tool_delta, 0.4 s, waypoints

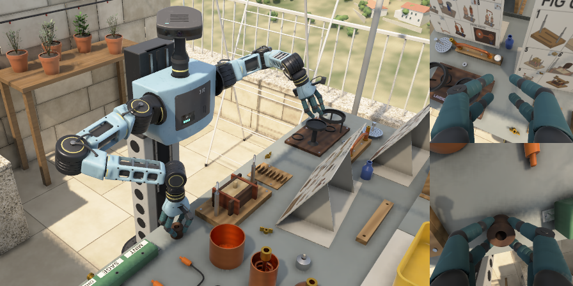R -100 979 1035, 0 100 0, -81 0 -58, 19, tips 19 -18 130, 19 17 130, -19 16 130, -19 -17 130. L 432 768 1499, 53 83 -15, -35 5 -93, 24, tips 18 20 131, 19 -20 131, -19 -21 131, -19 21 131. Base. Camera 1008, 1 53 85, 100 -3 0

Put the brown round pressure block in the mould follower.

R501497457500500500484t499518493i500471485m500473486r500528486 L500500500500500500501t500500500i500500499m500501499r500499499
